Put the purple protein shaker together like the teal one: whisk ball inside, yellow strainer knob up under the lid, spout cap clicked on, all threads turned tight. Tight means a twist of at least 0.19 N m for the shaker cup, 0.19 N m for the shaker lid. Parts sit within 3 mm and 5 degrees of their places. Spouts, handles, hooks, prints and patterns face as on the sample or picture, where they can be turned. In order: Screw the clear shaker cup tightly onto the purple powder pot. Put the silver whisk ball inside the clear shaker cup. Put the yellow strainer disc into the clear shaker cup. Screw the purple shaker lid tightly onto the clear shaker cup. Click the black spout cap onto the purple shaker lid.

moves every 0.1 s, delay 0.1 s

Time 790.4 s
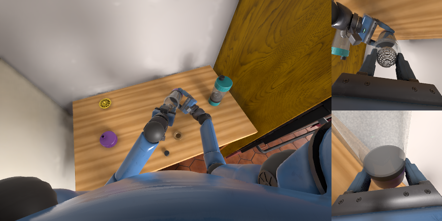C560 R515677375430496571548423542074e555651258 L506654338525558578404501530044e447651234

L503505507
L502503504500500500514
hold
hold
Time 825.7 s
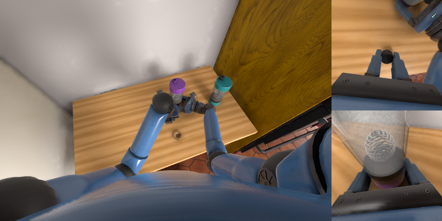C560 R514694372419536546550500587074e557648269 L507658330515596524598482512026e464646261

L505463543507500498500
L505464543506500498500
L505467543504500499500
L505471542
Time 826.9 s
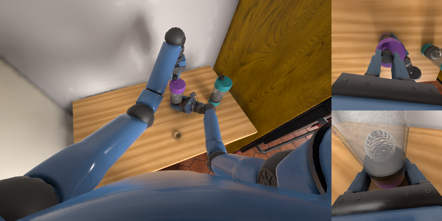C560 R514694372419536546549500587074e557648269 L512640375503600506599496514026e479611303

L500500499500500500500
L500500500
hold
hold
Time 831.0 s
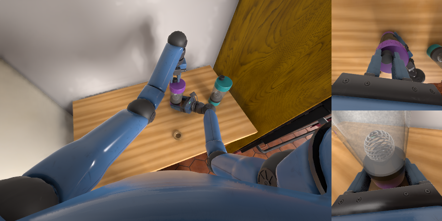C560 R514694373419535547550500587080e557648270 L512647375500600501599500514033e480609305

hold
R501500499 L500498499
R503500498 L500494499
R507499496 L498489499
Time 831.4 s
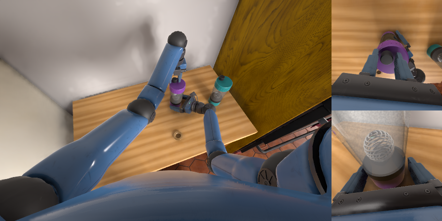C560 R515694373419536547550500587094e557648269 L512647375500600500599500514038e480609304

R512498493 L494483501503500499500
R517495490 L486480504506500498521
R521491487 L474480508510500496500
R523488485 L464482511512500495500
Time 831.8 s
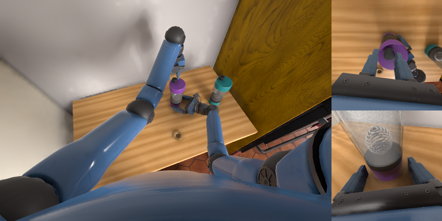C560 R521693369419535547550500587094e558649265 L508639376503600507599496514038e476612303

R524486485 L459487512510500497500
R522486487 L462491512507500499500
R516490491 L472494509
R510494494 L484497505501500501500
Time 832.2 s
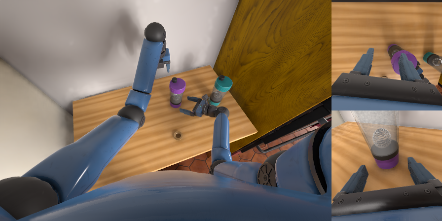C560 R531687363419536547550500587094e559650260 L491634381507598521599490513059e468617303

L493498502501500501500
L498499501
hold
hold
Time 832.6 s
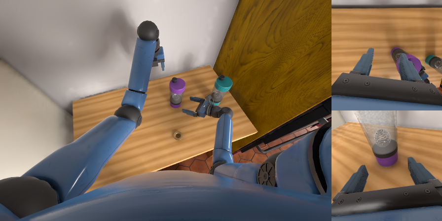C560 R533686362419536547550500587094e559650259 L488633382506597521599491513059e466617303

hold
hold
hold
hold
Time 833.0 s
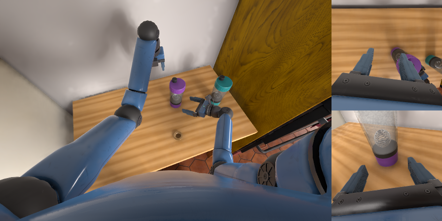C560 R533686362419536547550500587094e559650259 L488633382506598521599491513059e467617303

hold
hold
hold
hold
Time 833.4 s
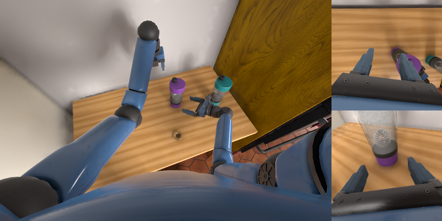C560 R533686362419535547550500587094e559650259 L488633382506598521599491513059e467617303

hold
hold
hold
hold
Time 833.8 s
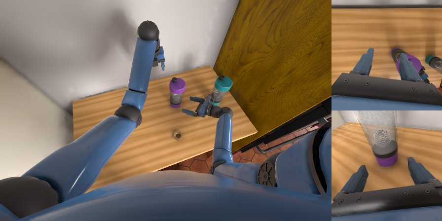C560 R533686362419535547550500587094e559650259 L488633382506598521599491513059e467617303

done
